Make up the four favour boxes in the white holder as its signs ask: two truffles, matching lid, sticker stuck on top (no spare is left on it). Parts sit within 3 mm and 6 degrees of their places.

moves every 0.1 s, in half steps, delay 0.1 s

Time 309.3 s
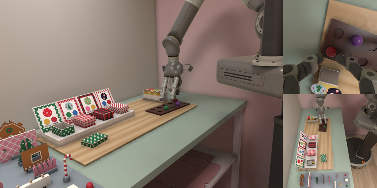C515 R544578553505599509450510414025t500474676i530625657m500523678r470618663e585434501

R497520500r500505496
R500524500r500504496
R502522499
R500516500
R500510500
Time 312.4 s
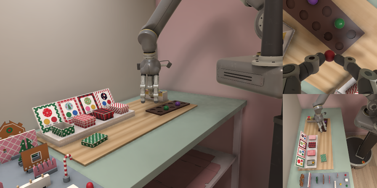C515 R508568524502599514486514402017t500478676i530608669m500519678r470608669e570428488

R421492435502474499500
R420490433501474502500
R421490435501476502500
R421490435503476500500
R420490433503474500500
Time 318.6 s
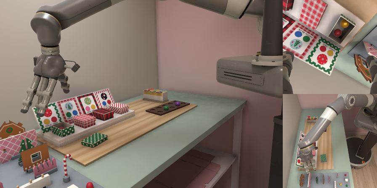C515 R415553455484596524470518406152t500410677i530625657m500591678r470625657e521457446

R493508510494570519500
R492510513494570519500
R493510510494570519500
R493508510496570521500
R494510509495570524500
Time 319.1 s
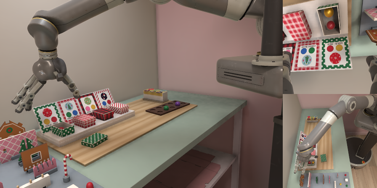C515 R413555458485594529415503447152t500407676i530625657m500591678r470625657e519461442

R493512508495568524500
R494512509495568524500
R495514506495570524500
R498514507495568526500
R496514505496568528500
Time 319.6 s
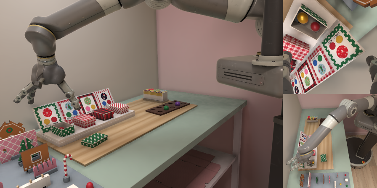C515 R411559460486593535403480512152t500407675i530625657m500591678r470625657e516466437

R498514504495566526500
R498520501495558524500
R498522501497546520500
R498512501498526511500
hold
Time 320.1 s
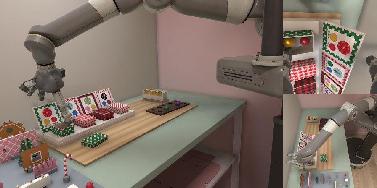C515 R411564461486591539429463559152t500407676i530625657m500591678r470625657e515470433

hold
hold
R500502500
R501508502
R500510503
R498510501
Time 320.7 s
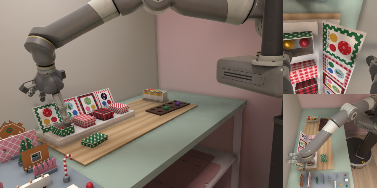C515 R411565461486591539429463560152t500407676i530625657m500591678r470625657e515471433

R498510501
R498510501
R501510502501500502500
R501512502
hold
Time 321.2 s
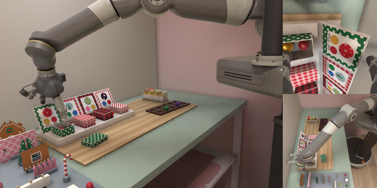C515 R410568462485591540430462560152t500407676i530625657m500591678r470625657e514473433

R498502501
R496500501
R495500504
hold
R498500501
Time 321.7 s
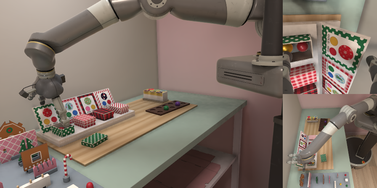C515 R409568462485591540429462560152t500407675i530625657m500591678r470625657e514475433

hold
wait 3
Rt500501501
hold
hold
hold
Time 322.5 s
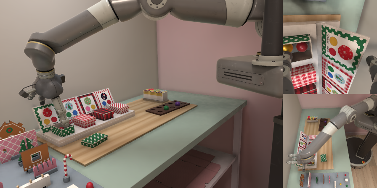C515 R409569462485591540429462560152t500407676i530625657m500591678r470625657e514475433

hold
hold
hold
hold
Rt500500499
hold
Rt500500499
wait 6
R500492500
R501482502
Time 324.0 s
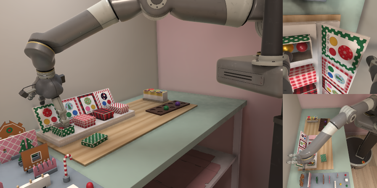C515 R409569462485591540430462560152t500408675i530625657m500591678r470625657e514475433

R506462505499500498500
R510448510e510464513
R508462507e507474512
hold
R500500500
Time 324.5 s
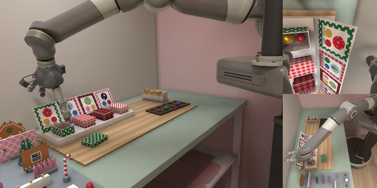C515 R411560464485591539429463560152t500408675i530625657m500591678r470625657e515469435

hold
hold
hold
R490502493496488505500m500499500
R482500486492476509500
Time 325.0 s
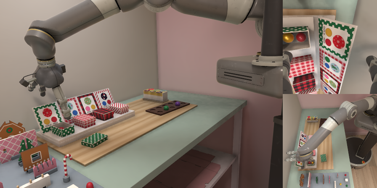C515 R411560464486591539429463560152t500408675i530625657m500591678r470625657e515469435

R480498487491472512500
R479500486491472512500
R478500484491470514500
R479500486492470516500
R484506489494472515500
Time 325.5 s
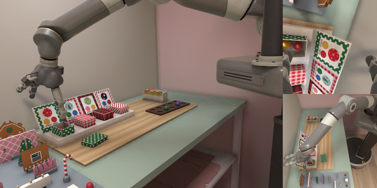C515 R405560460470591528421460546152t500408675i530625657m500590678r470625657e519461442

R487512490494476512500
R492510493496486508500
hold
hold
hold
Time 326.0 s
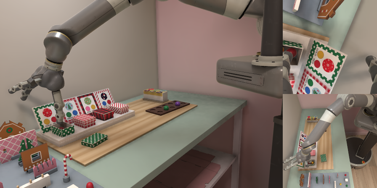C515 R401562457456588517417453531152t500408675i530625657m500590678r470625657e521458447

R501502502
R501504502
R500508500
R498512501
R500512500
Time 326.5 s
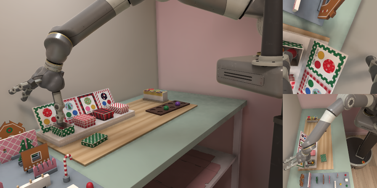C515 R401563457456588517418453531152t500408675i530625657m500590678r470625657e521458447

R500510500
R500510500
R500510500
R500510500
R500510500
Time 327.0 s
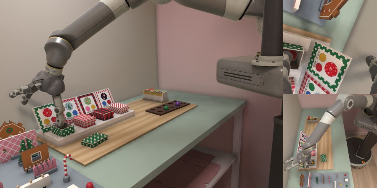C515 R401566457456588517417453531152t500408675i530625657m500590678r470625657e520460447

R503506498
R506502498
hold
R503498500499500498500
hold
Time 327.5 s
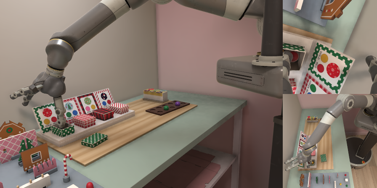C515 R402567457456588517417453531152t500408675i530625657m500590678r470625657e520461447

R500500500
R502500499
hold
R503500498
hold
hold
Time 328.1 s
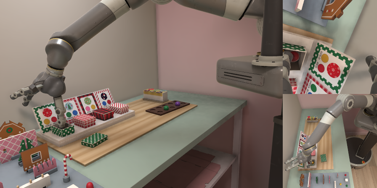C515 R402567457457589516417454531152t500408675i530625657m500590678r470625657e520460447

hold
R498492501501498502500
R498482501
R501460502
R501446502
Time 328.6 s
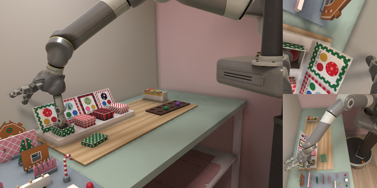C515 R402565457456588517417453530152t500408675i530625657m500590678r470625657e520459447

R500462500
R500488500
hold
hold
R513498490502470493500t500505500m500496500
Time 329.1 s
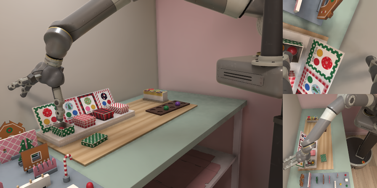C515 R402558456456588517417453530152t500408675i530625657m500590678r470625657e522455447

R522500479506440488500t500513500m500488500
R523500478504430489500t500513500m500488500
R522498476503428490500t500505501m500499500
R522498476504426495500t500498500m500499500
R522500476503426498500t500501500m500497500
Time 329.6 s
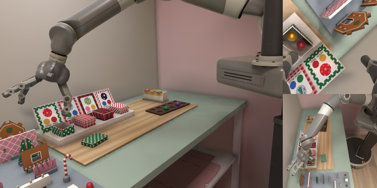C515 R407558450460591497411460478138t500419676i530625657m500580678r470625657e525456459

R525500476501424502500m500496500
R524502475499424506500t500504500m500497500
R524504475497424510500t500501500i500499501m500498500
R522508476497424512500i500500501m500499500
R517518482496432515500m500498500e505560546
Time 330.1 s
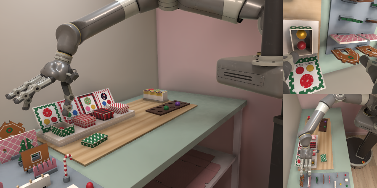C515 R413559443466590472450458424131t500421676i530624657m500575678r470625657e529463475

R512528489496442515500t500503501i500494505m500495501r500497503e504566539
R506522495496464511500t500501500i500499500m500499500r500500499e501544522
Rt500502499i500503497m500502499r500501499e502518509
Ri500505496m500503499r500502498
Ri500505496
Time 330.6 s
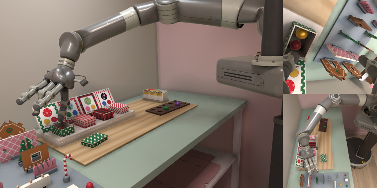C515 R416563440471586458484453413129t500422676i530620661m500574678r470624657e530475482

R501502502i500504496
R502506499
R500508497
R500510497i500504496
R502510499
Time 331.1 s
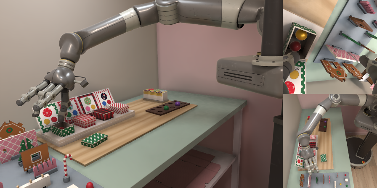C515 R416564440471586458484453413129t500423676i530621660m500575678r470624657e529475482

R502510499
R500510500502500499500
R500512500
R500510497
R500506497
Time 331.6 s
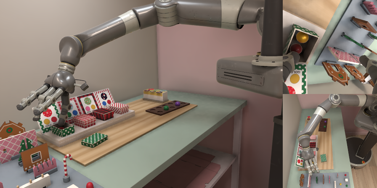C515 R416568440471587459483453413129t500423676i530621660m500575678r470624657e529477482

R498502494
hold
hold
hold
hold
R501492502498500501500
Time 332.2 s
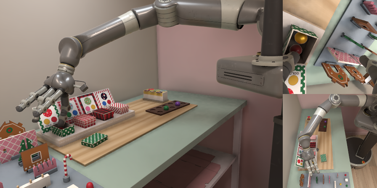C515 R415568439471587459483453413129t500423675i530621660m500575678r470624657e528477481

R501482502
R501462502
R500450500
R500464500
R501488502
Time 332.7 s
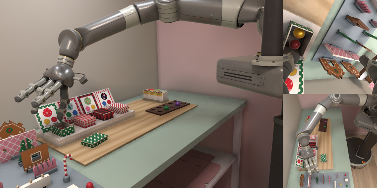C515 R415561439471586458484453413129t500423675i530621660m500575678r470625657e529473482

hold
R500500500
R504500499t500504500i500503497m500496500
R520504500504502495500t500512500m500488500
R541508502509506488500m500488500
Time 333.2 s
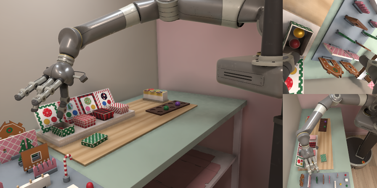C515 R416560439471586459483453413125t500425675i530621660m500573678r470625657e530472482

R560510500515512484500t500509500m500488500
R576514501519516478500t500506500m500495500
R581516501520516477500t500505500m500495500
R581518501522516479500t500506500m500495500
R580524500522516479500t500497500m500497500
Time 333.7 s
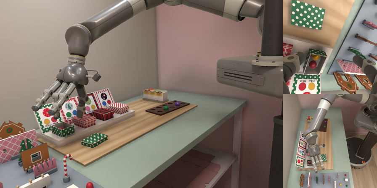C515 R435564440483595476465471411100t500436676i530620661m500560678r470625657e534458479

R574532499523516478500t500500501i500501499m500493500r500495504
R560548500524516479500t500503500i500504496m500498500r500501500
R544560499521516482500t500506500r500501499
R526560498516512485500t500502500m500500501e470524467
R512550499510506493500t500503500i500503497m500495500r500497503
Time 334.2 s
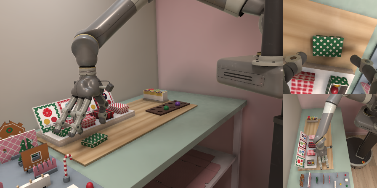C515 R452576441498600497449497414092t500439676i530620662m500555678r470624657e532450468

R504528499505502496500i500505495m500501500r500501500
Ri500505496m500497500r500499501
Ri500505496m500503500r500501499
Ri500505496r500501499
R500502500i500504496m500503500r500504496
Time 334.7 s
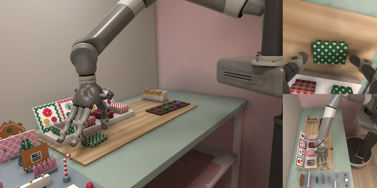C515 R453581441501600500447501415089t500441676i530622660m500554678r470622660e528454465

R500514500i500502498
R502526499i500502498
R502526499i500504496
R500518500500500503500
R500510500r500504496
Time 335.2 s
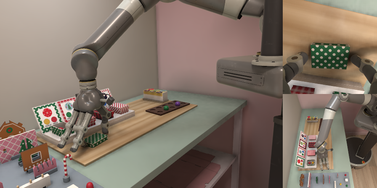C515 R453586441501600500447501415091t500441676i530622659m500556678r470622659e527456465

hold
hold
hold
Rt500508500i500502498m500492500r500503497
Rt500501500m500498500
Rt500503500i500501499m500494500r500501499
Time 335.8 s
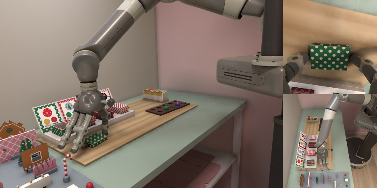C515 R453587441500600500447500415086t500444676i530622660m500553678r470622660e527457465

Rt500506500i500496503m500491499r500496503
Rt500506500i500493505r500493505
Rt500507500i500493505m500492500r500493505
Rt500507500i500496503m500492500r500496503
hold
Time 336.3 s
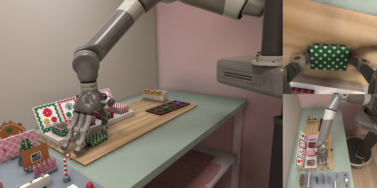C515 R453587441500600500447500415077t500447676i530609669m500548678r470609669e527457465

R500488500i500502499m500491499r500502499
R499468498
R494450502500484500500i500501499r500501499
R488438504503458500500
R479438508504440502500
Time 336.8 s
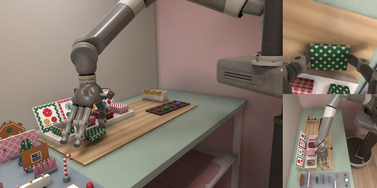C515 R452579441499600501455500411076t500448676i530609669m500548678r470609669e528453465

R466440511504434502500t500506499i500497502r500497502
R454454515504434502500
R443470518502432503500
R437484520502432503500
R434494522502434506500
